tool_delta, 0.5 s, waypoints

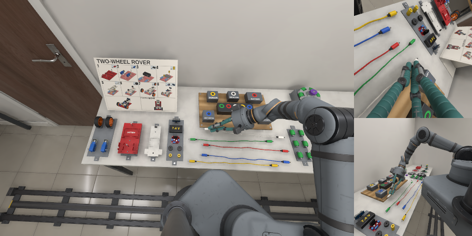R 185 725 310, -68 73 5, -73 -68 -6, 9. Base. Camera 785, 0 89 46, 100 0 0

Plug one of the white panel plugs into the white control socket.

R492504457531504472491 B500500500
